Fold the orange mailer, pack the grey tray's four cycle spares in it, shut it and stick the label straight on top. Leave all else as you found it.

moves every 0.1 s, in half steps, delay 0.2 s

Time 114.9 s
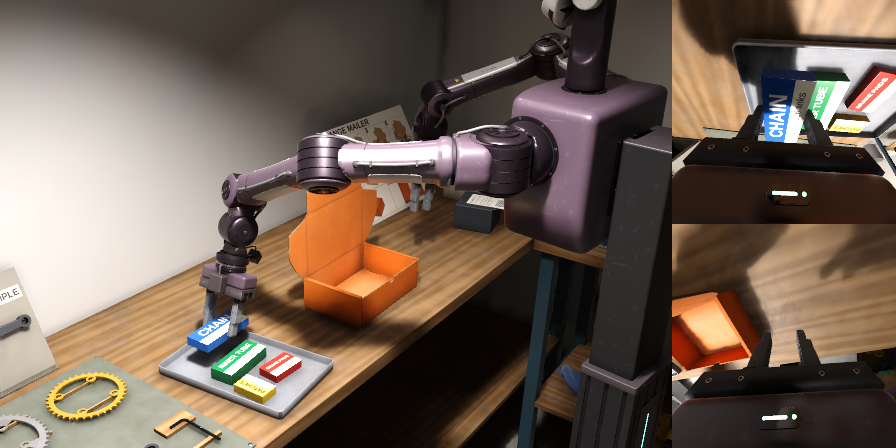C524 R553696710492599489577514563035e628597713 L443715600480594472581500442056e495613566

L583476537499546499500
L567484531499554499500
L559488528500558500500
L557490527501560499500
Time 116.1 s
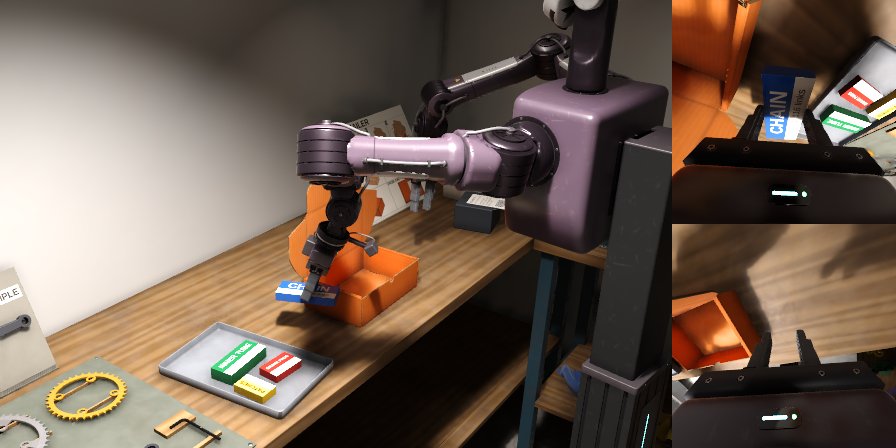C524 R553696710492599489577514563035e628597713 L487707624467594511469500405056e495605553

L562494580500522500500e498496589
L559494589500520500500e504496597
L556500586500520500500e510504592
L550508578501520499500e514506582
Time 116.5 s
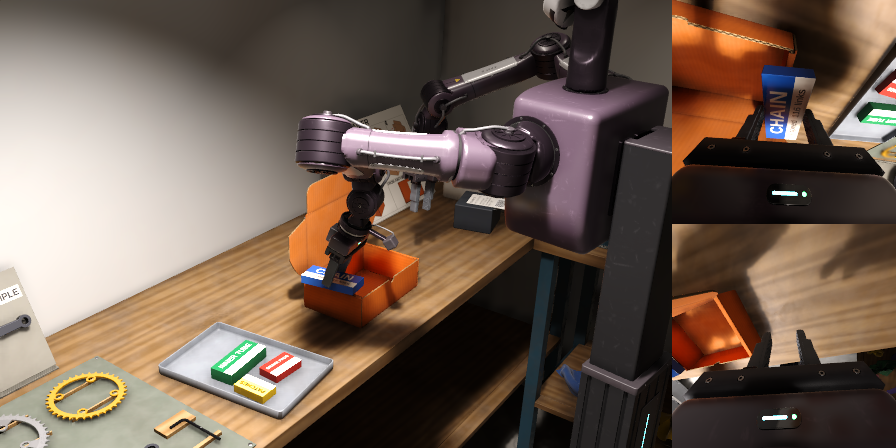C524 R553696711492599489577514563035e628597713 L500706641470594517450500413056e495604570

L537526557501514499500e513518565
L521550528e510532545
L507570507
L501580499501500501500
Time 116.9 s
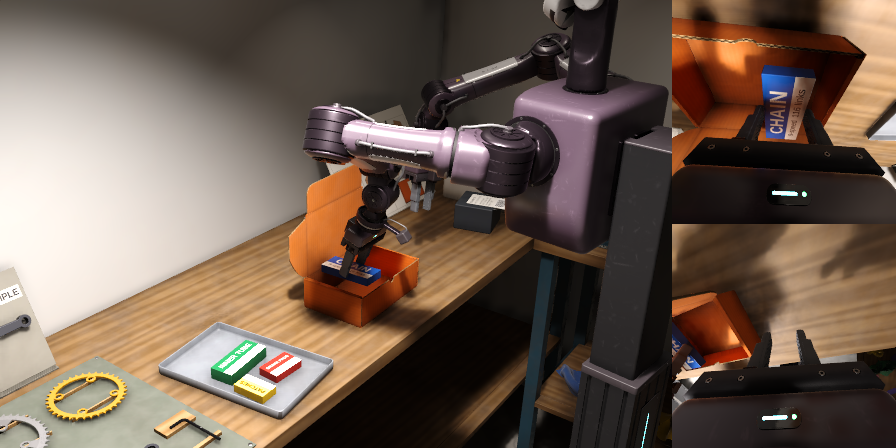C524 R553696711492599489577514563035e628598713 L509713655473594520441500419056e498608585

L498570496
L501546496
L503522497
hold
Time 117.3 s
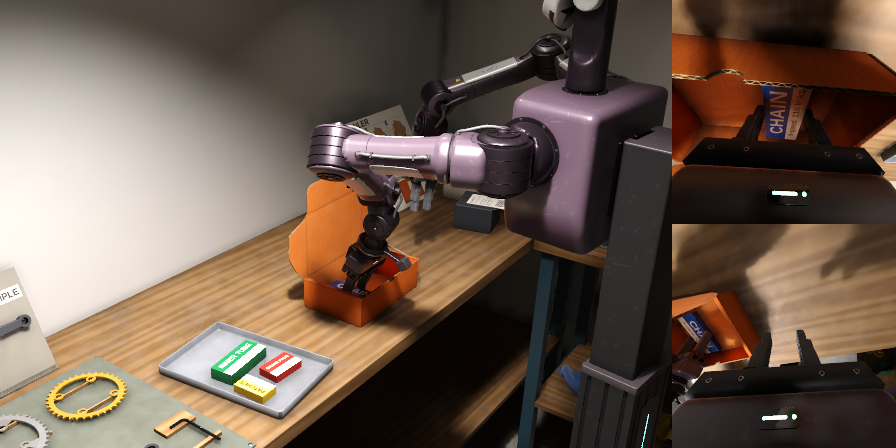C524 R553696711492599489577514563035e628598713 L509728655472594520441500419056e499617588

L501508496
hold
hold
L500498500500500500500
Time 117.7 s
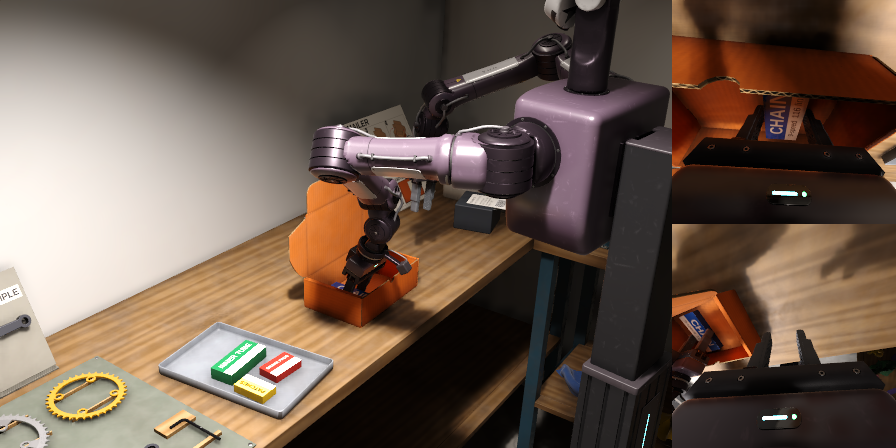C524 R553696710492599489577514563035e628598713 L509728655472594521441500419056e499617588

hold
hold
hold
L503496497
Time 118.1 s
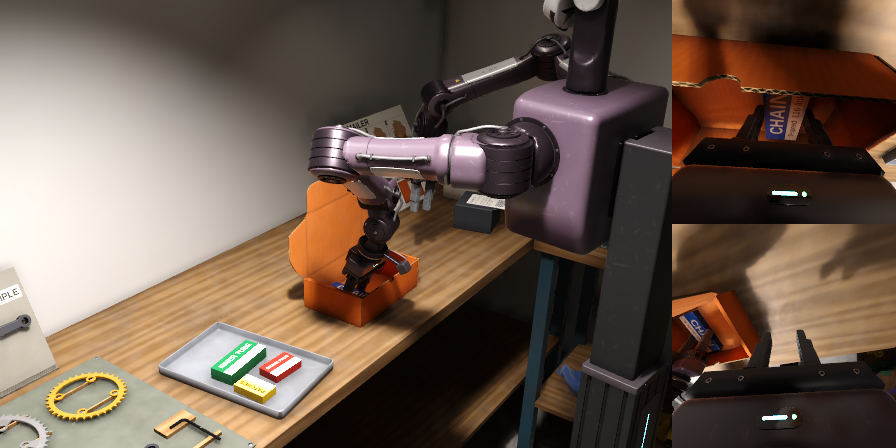C524 R553696711492599489577514563035e628598713 L508728655472594521441500419056e499617588

hold
L501496499
hold
hold
L501498499500500500512
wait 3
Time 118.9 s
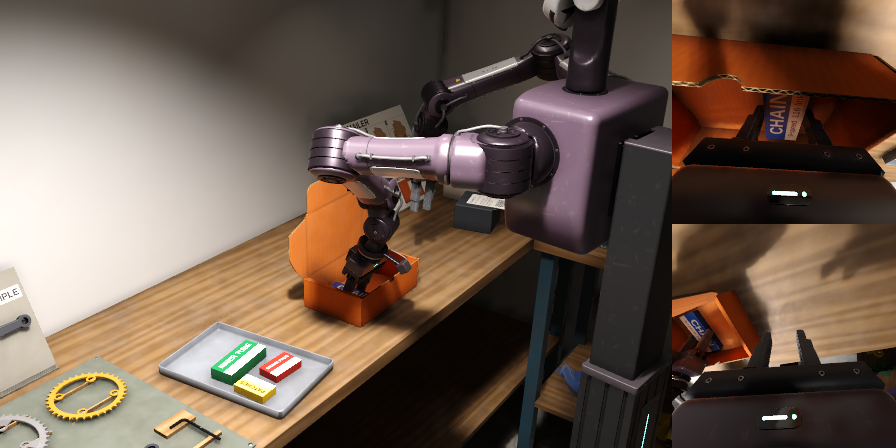C524 R553696711492599489577514563035e628598713 L508728655472594520441500419056e499617588

hold
hold
L501492496
L501480496
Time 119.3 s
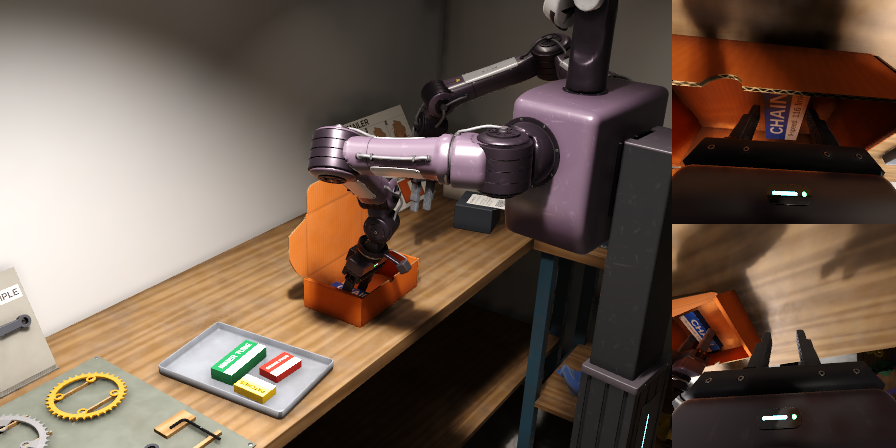C524 R553696711492599489577514563035e628598713 L509728655472594520441500419068e499617588

L501456496
L503428497499500499500
L495418490499498499500
L488426478500494500500
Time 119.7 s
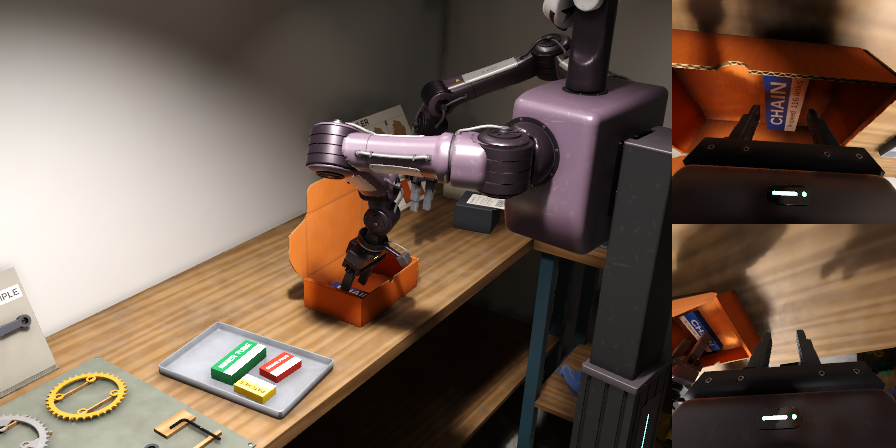C524 R553696711492599489577514563035e628598713 L509718655472594520441500419068e498612585

L474450451500486500500e490470455
L455476422500476500500e488480434
L445494404500472500500
L440498400500470500500
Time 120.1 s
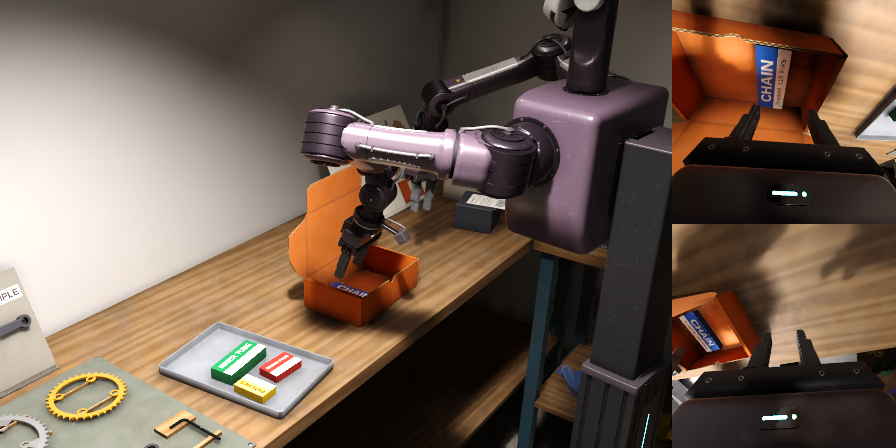C524 R553696711492599489577514563035e628598713 L502707645470594517450500413068e496605573

L441500406500466500500
L444500420500462500500
L450502434499454501500
L457502446499446501500e501500493
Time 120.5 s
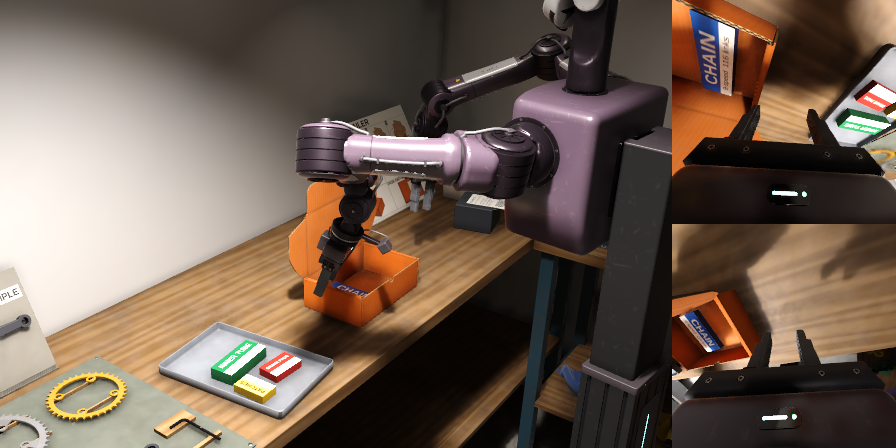C524 R553696710492599489577514563035e628598713 L489707624467594510474501403068e495606554

L460502454500444500500e499498507
L461500457500442500500
L461500457499442501500
L461502457497442500500
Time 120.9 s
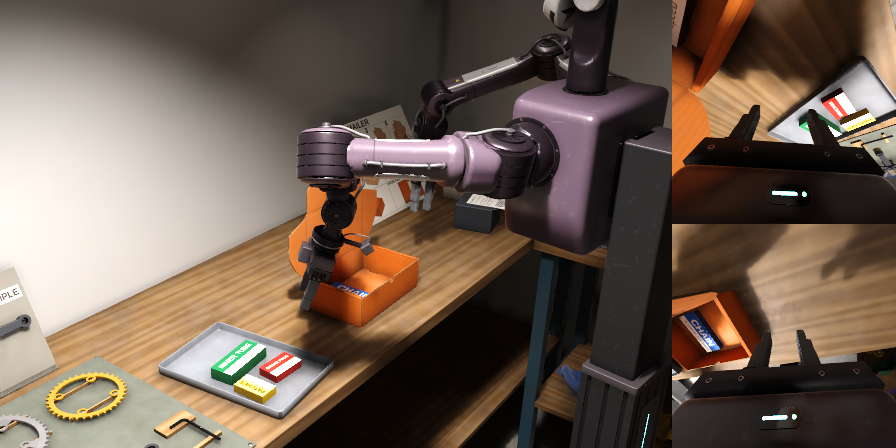C524 R553696711492599489577514563035e628598713 L479708613466594495517501402068e495606552

L462504459500442500500
L465504461500444500500
L463504460500446500500
L459506456499448501500
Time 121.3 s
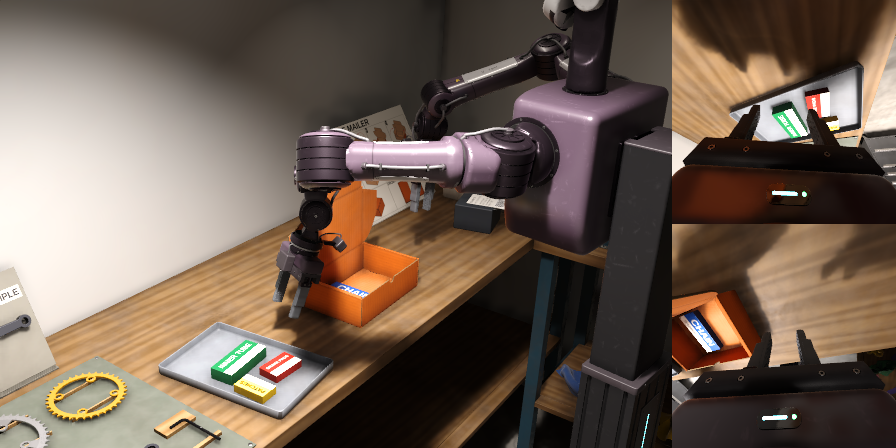C524 R553696710492599489577514563035e628598713 L470709604473594480558500419068e495608553

L447510448499456501500
L436516437500468500500e500508497
L437516438500476500500e501504496
L453510453501484501500
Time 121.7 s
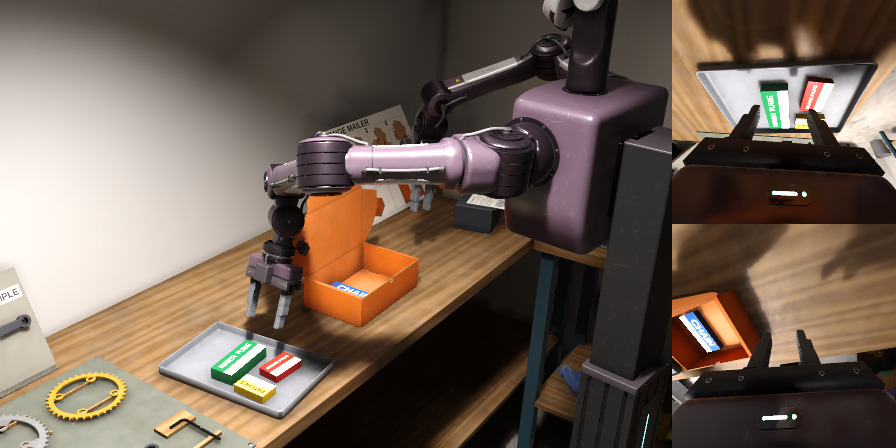C524 R553696711492599489577514563035e628598713 L458712592481594472582500443068e495610552

L475506474501492501500
L493500490499496501500
hold
hold
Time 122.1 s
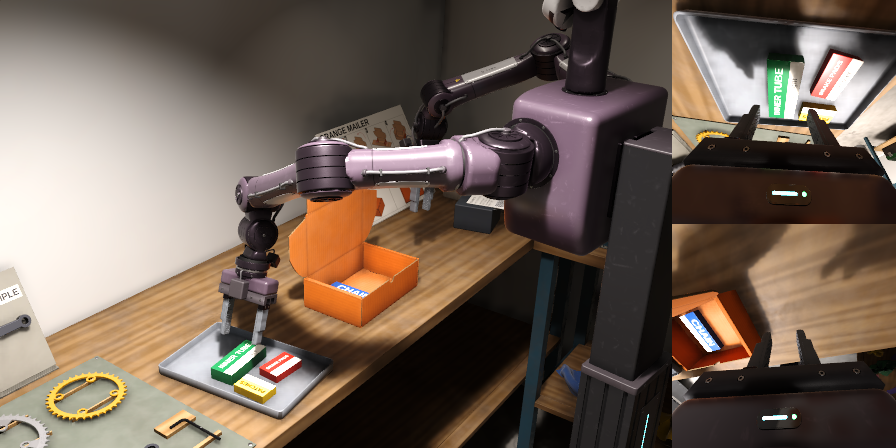C524 R553696710492599489577514563035e628598713 L450714585483594470587500451068e495611551

hold
hold
hold
L501500499
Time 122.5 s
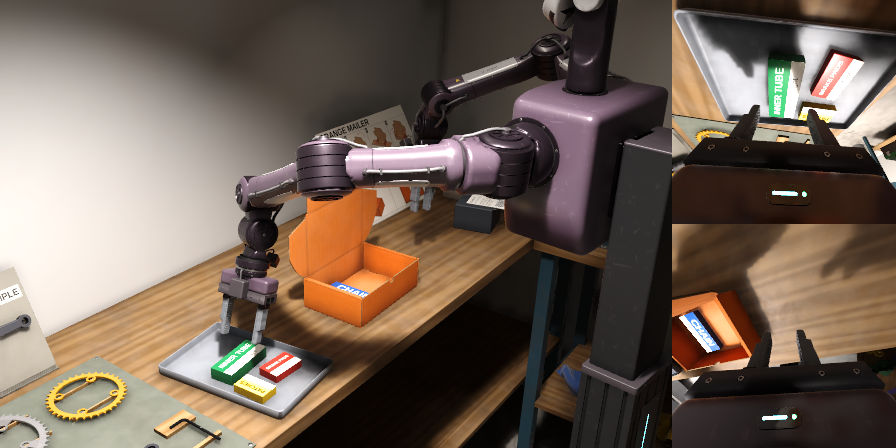C524 R553696710492599489577514563035e628598713 L451714586483594470587500451068e495611552

hold
hold
hold
L510498510
L516500524
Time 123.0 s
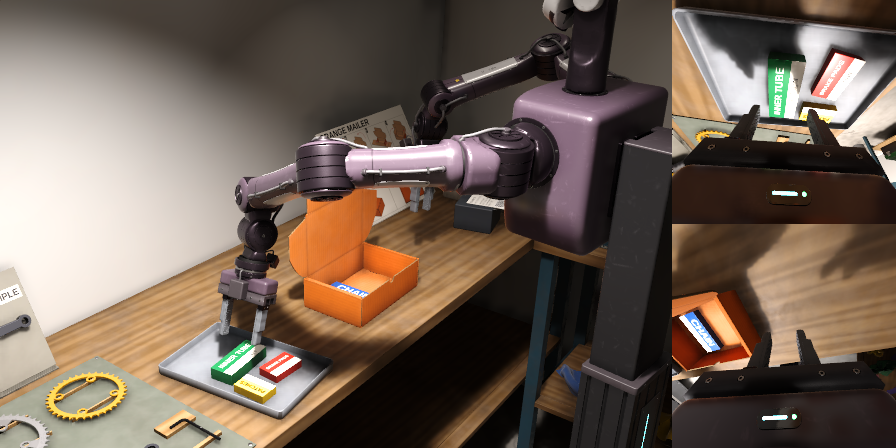C524 R553696710492599489577514563035e628598713 L450714586483594470587500450068e495611552

L525500540
L533500553
L528502546
L519502529
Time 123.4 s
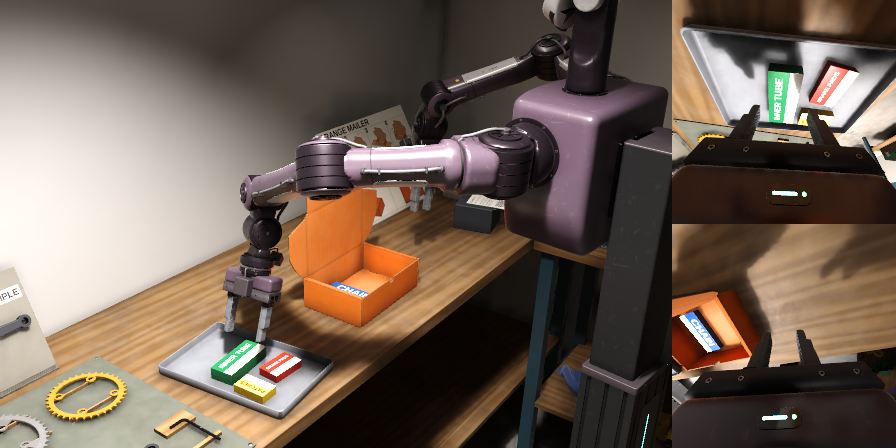C524 R553696710492599489577514563035e628598713 L454715592483594470587500450068e495612557

L510498512
hold
hold
hold
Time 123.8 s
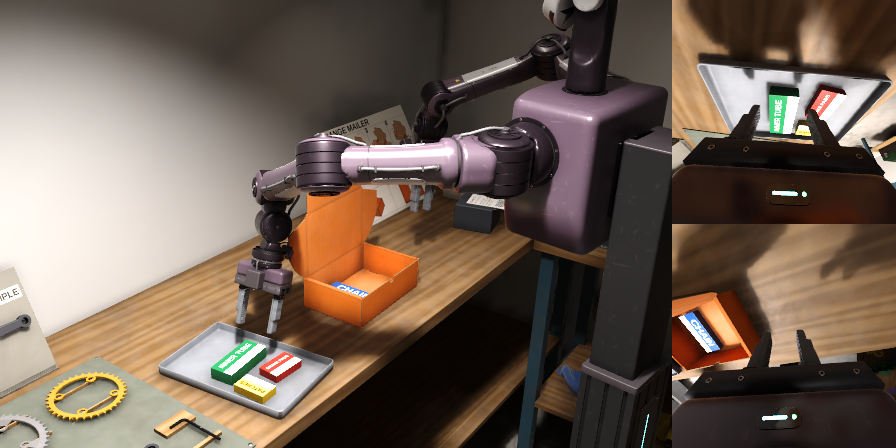C524 R553696711492599489577514563035e628598713 L457715598483594470587500450068e494613560

L498502493500500500497
L492508482500502500500
L485514469
L479518458
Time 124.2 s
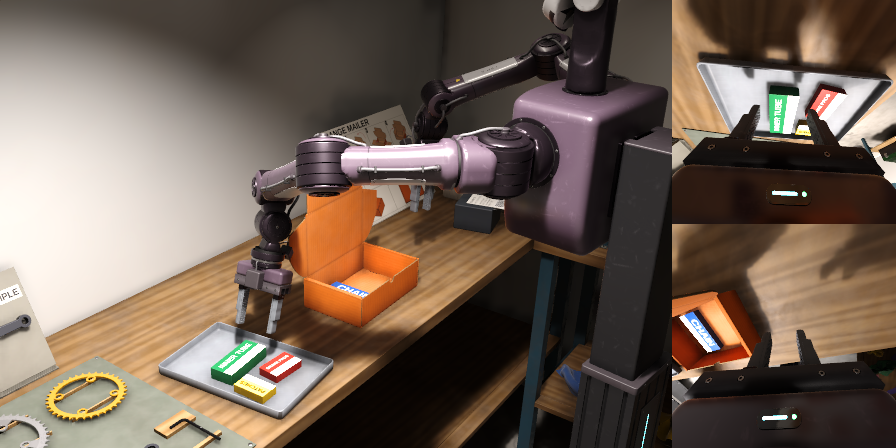C524 R553696711492599489577514563035e628598713 L457716597483594470587500450068e495613559

L476520453500502500500
L479522455
L486526471501502501500e500510500
L495530487e499510513
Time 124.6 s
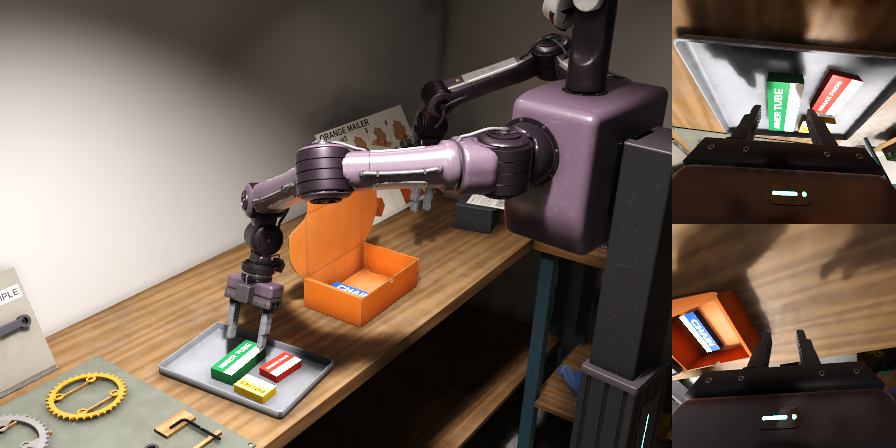C524 R553696710492599489577514563035e628598713 L451720588483594470586499449065e495615554

L500532497
L503530500
L503516500
hold
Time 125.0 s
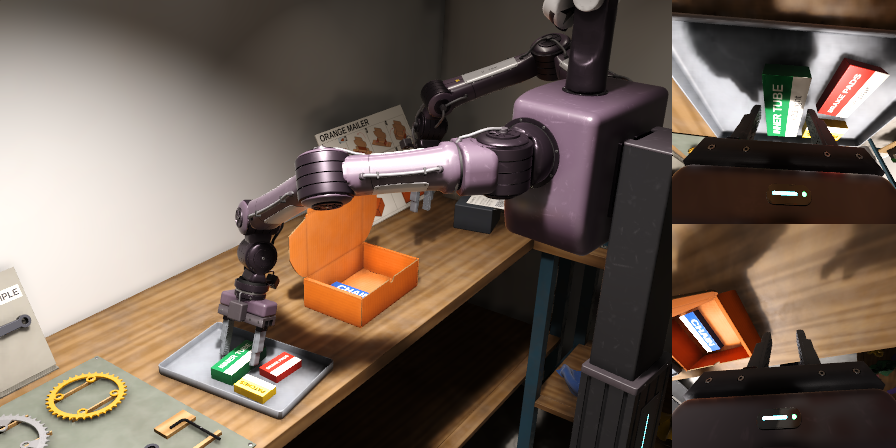C524 R553696710492599489577514563035e628598713 L450728585482594471586500448065e495618556

hold
hold
hold
L503498500
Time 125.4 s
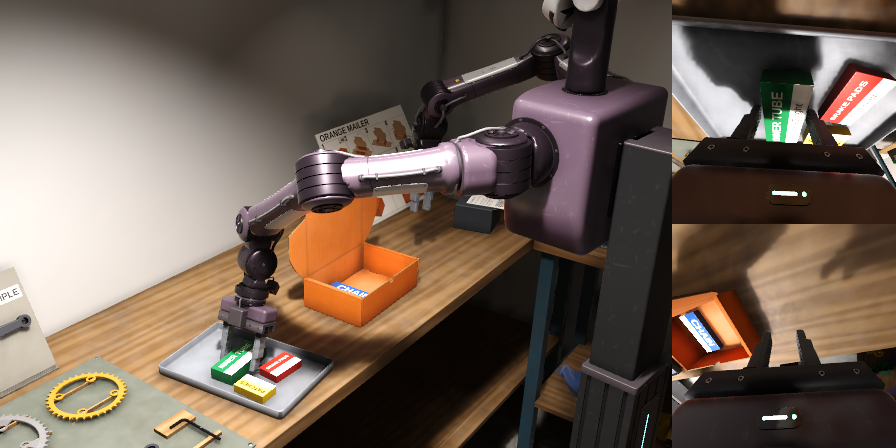C524 R553696710492599489577514563035e628598713 L450729585482594471586500448065e495618556

L503498500500500500496
hold
L503498500500500500496
hold
L504498498500500500496
hold
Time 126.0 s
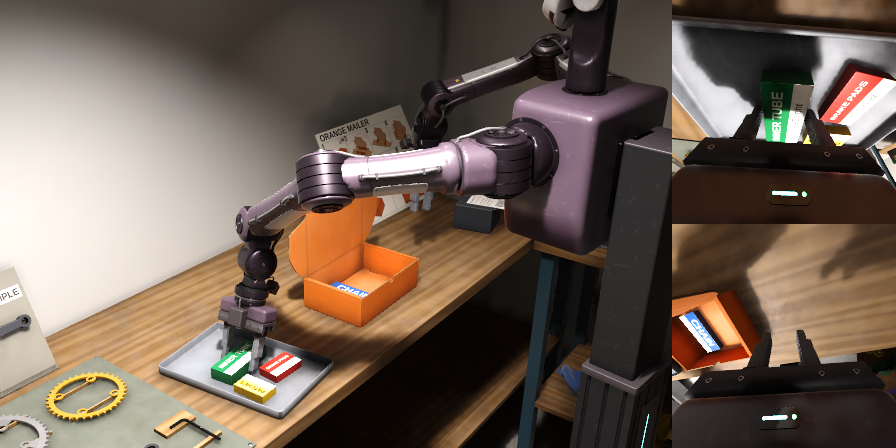C524 R553696710492599489577514563035e628598713 L450729585483594471586500448061e495618556

L503496500499500501496
hold
L503498500500500500500
L503498500500500500496
hold
